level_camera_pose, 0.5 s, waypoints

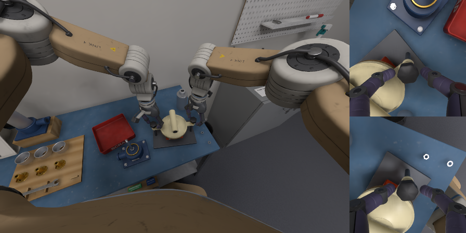R 92 479 337, 0 100 -1, 62 0 -78, 39, tips 0 -29 146, 0 28 146. L -103 477 310, 0 100 0, -87 0 49, 40, tips 0 28 146, 0 -28 146. Base. Head 7 53. Camera 602, 0 80 60, 100 0 0
R523620334500600499562500422039t500500500i500500500 L474619328500600500413500549040t500500500i500500500 B500500500 E500500

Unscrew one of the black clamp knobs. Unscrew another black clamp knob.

R523620334500600499459499409040t500501500 L474619328500600500503500600039
